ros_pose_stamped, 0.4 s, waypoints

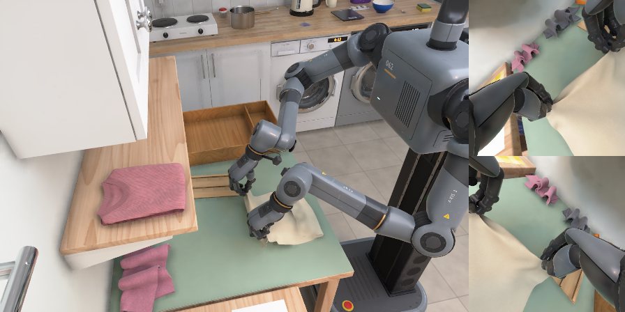R 556 -47 895, -13 -2 -99, 98 16 -13, 0, tips 17 44 121, 24 56 124, 6 56 124, -13 52 121. L 533 131 892, -13 0 -99, -99 0 13, 0, tips 17 -48 121, 24 -56 124, 6 -49 121, -14 -43 56. Base. Camera 681 720 1699, -9 -76 -64, -99 16 -5
right_pose: {position: {x: 0.5556, y: -0.0469, z: 0.8954}, orientation: {x: -0.646, y: -0.761, z: 0.048, w: 0.044}}
right_gripper: {position: 0.0000}
right_thumb: {thumb_x: 0.0167, thumb_y: 0.0445, thumb_z: 0.1211}
right_index: {index_x: 0.0243, index_y: 0.0564, index_z: 0.1242}
right_middle: {middle_x: 0.0056, middle_y: 0.0561, middle_z: 0.1235}
right_ring: {ring_x: -0.0130, ring_y: 0.0518, ring_z: 0.1212}
left_pose: {position: {x: 0.5335, y: 0.1310, z: 0.8920}, orientation: {x: 0.705, y: -0.706, z: -0.047, w: 0.048}}
left_gripper: {position: 0.0000}
left_thumb: {thumb_x: 0.0170, thumb_y: -0.0478, thumb_z: 0.1206}
left_index: {index_x: 0.0243, index_y: -0.0556, index_z: 0.1240}
left_middle: {middle_x: 0.0056, middle_y: -0.0485, middle_z: 0.1214}
left_ring: {ring_x: -0.0135, ring_y: -0.0425, ring_z: 0.0563}
base: {forward: 0.0000, left: 0.0000, turn_left: 0.000}

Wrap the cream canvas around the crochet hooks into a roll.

right_pose: {position: {x: 0.5276, y: -0.0493, z: 0.9194}, orientation: {x: -0.639, y: -0.766, z: 0.054, w: 0.048}}
right_gripper: {position: 0.0004}
right_thumb: {thumb_x: 0.0200, thumb_y: 0.0621, thumb_z: 0.1130}
right_index: {index_x: 0.0233, index_y: 0.0432, index_z: 0.1189}
right_middle: {middle_x: 0.0056, middle_y: 0.0506, middle_z: 0.1209}
right_ring: {ring_x: -0.0131, ring_y: 0.0517, ring_z: 0.1212}
left_pose: {position: {x: 0.5139, y: 0.1294, z: 0.9154}, orientation: {x: 0.703, y: -0.708, z: -0.050, w: 0.049}}
left_thumb: {thumb_x: 0.0200, thumb_y: -0.0633, thumb_z: 0.1132}
left_index: {index_x: 0.0233, index_y: -0.0426, index_z: 0.1190}
left_middle: {middle_x: 0.0056, middle_y: -0.0431, middle_z: 0.1183}
left_ring: {ring_x: -0.0134, ring_y: -0.0426, ring_z: 0.0562}
